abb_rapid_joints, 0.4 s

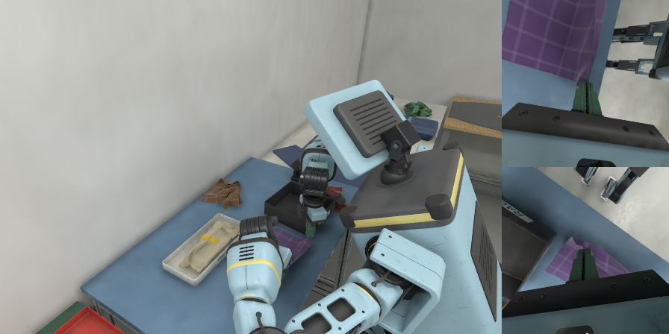R joints 127 9 -86 117 98 -91 -117, 334 30 82, 0 2 -100, -72 70 1, 2. L joints 132 74 -92 135 116 -81 -28, 332 242 90, -15 -34 -93, -99 0 16, 2. Torso joints 363. Base. Camera 37 838 821, 47 -72 -50, -84 -54 -1
T_ROB_R: MoveAbsJ [127.2,8.9,-85.8,116.8,98.4,-90.7,-117.4], vmax, fine, tool0;
T_ROB_R: g_MoveTo 2.1;
T_ROB_L: MoveAbsJ [131.5,74.4,-92.0,134.9,116.0,-81.2,-28.3], vmax, fine, tool0;
T_ROB_L: g_MoveTo 1.9;
Set_torso [363.3];
Set_base [0.0,0.0,0.0];

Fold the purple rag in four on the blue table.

T_ROB_R: MoveAbsJ [128.0,8.5,-86.5,117.9,98.9,-89.7,-116.1], vmax, fine, tool0;
T_ROB_R: g_MoveTo 3.1;
T_ROB_L: MoveAbsJ [133.9,75.0,-94.8,135.8,116.8,-80.6,-28.4], vmax, fine, tool0;
T_ROB_L: g_MoveTo 3.0;
Set_torso [361.8];
Set_base [0.2,0.2,0.0];
